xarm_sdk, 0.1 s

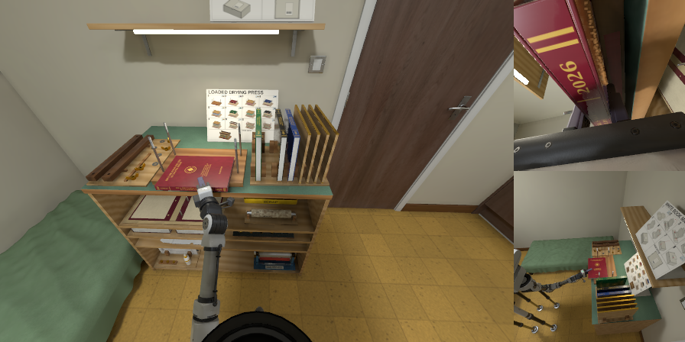R 802 230 46, 91 42 -2, -2 0 -100, 24. Base. Head 0 39. Camera 256 0 552, 78 0 -63, 0 -100 0
arm.set_servo_cartesian([802.4, 230.0, 46.4, -91.1, 0.4, -64.9])
arm.set_gripper_position(185)
base.move(0.0, 0.0, 0.0)
head.move(0.0, 39.0)

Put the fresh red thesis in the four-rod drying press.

arm.set_servo_cartesian([801.7, 230.5, 43.9, -90.6, 0.1, -64.9])
arm.set_gripper_position(293)
base.move(0.2, 0.1, 0.0)
